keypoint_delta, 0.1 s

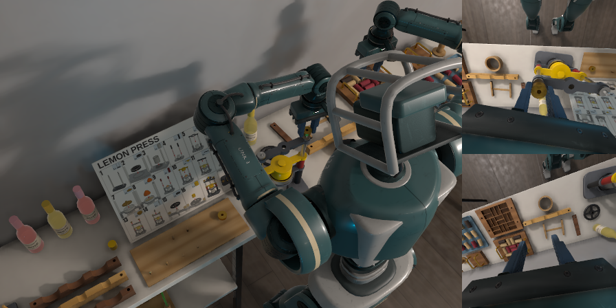R 417 990 1023, 0 100 0, -89 0 -46, 50. L 211 1028 821, 0 100 0, -94 0 -35, 28. Base. Camera 1321, -1 81 58, 100 1 0

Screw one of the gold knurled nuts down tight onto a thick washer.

R500500500 L500508500510500504490500496 B500500500
